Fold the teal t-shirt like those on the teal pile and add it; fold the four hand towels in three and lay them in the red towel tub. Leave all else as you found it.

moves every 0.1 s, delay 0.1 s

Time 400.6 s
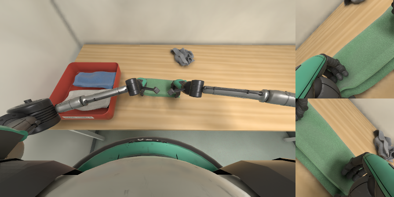C560 R540631338501600504482497598038t515520625i521573626m504573625r488574622l473578610e612549272 L491633341500600504481504402040t515482625i521426626m504426625r488426622l472425609e408575280 E500557

R500501502t500505500i500494500m500495500r500495500l500497500 L500502502t500495500i500506500m500505500r500505500l500505500
R500501502t500505500i500493500m500494500r500495500l500497500 L500502502t500495500i500506500m500505500r500505500l500505500
R499501503t500505500i500493500m500494500r500495500l500497500 L500502502t500495500i500507500m500505500r500505500l500505500
R500501503t499506500i500492500m500494500r500495500l500496500 L500502503t500494499i500507499m500505500r500506500l501506500
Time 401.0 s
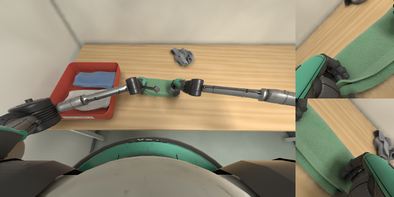C560 R540631339500600503482497598029t516524625i521568626m504568626r488568622l472575610e612549273 L491633342500600504481504402030t515477625i521431626m504431625r488431622l472431609e409575280 E500557

R500501503t499506499i500492499m500494499r500495500l500496500 L500502503t500494499i500508499m500505500r500506500l501506500
R500502503t499506499i500492499m500494499r500495500l500496500 L500502503t500495499i500507499m500505500r500506500l500505500
R500502503t500505500i500492499m500494500r500495500l500495500 L501502502t500496500m500505500r500506500l500505500
R500502503500500500500m500495500r500495500l500495500 L501502502i500505500m500505500r500506500l500505500
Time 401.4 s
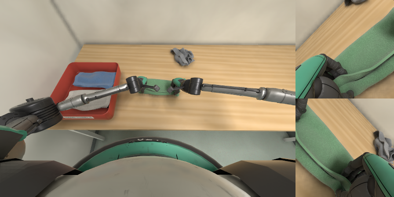C560 R540631341501600503482497598016t515529625i521560626m504560625r487562622l472570610e611549274 L491633344500600504481504402017t516471624i521439625m504438625r488439622l472438609e410575281 E500557

R500501503t500506500i500493500m500495500r500494500l500494500 L500502503t499496500i500505500m500505500r500506499l500505500
R500502503t500503499i500493499m500494499r500494500l500494500 L500502503t499494500i500505500m500505500r500506499l500505500
R500502504i500492499m500494500r500494500l500494500 L500502503i500506500m500505500r500506500l500505500
R500502504i500492498m500494500r500494500l500494500 L500502503t500497499i500506500m500505500r500505500l500506500
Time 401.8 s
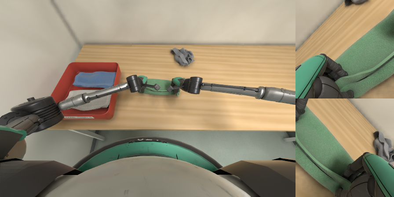C560 R539631342500600504481497598011t515528626i521554626m504555625r487555622l472562610e611550275 L492633345500600504481504402012t515470625i521444626m504443625r488446622l472445609e410575281 E500557

R500502503m500494500r500494499l500494500 L500502503i500507499m500505500r500505500l500506500
Rm500494499r500495499l500494500 L500503503i500508498m500506500r500505499
R501502502t500511498m501498499l501491499 Lm500506499
R501502501t501517496i499494498m501498498r500498500 Lm500506499
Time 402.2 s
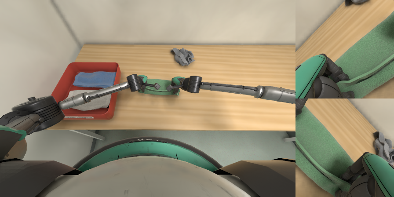C560 R539631343500600503481497598009t515525626i521550625m503550626r487549621l472556610e610550275 L492633346500600504481504402010t515473625i521449626m504448626r488451622l472451610e411575282 E500557

Rt501520495i499492497m501497498 Lt500488498m501501499r500501500
Rl500499500 Lt501484497i499505498m501501499
Lt501480495i499507497m501502498
Rt501515496
